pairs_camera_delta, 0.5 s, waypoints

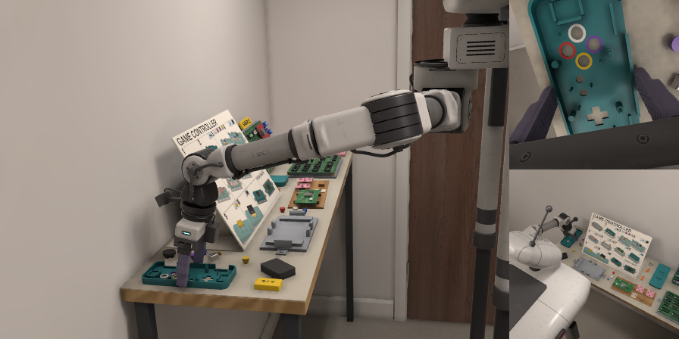R -131 206 1090, -15 94 30, 24 -26 93, 83. Base. Camera 483, -6 -97 -25

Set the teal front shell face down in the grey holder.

position x=+21 y=-27 z=-8 rotation rx=-0.1 ry=-1.4 rz=-0.4 grip=-5 | base forward=+0 left=+0 turn_left=+0.0
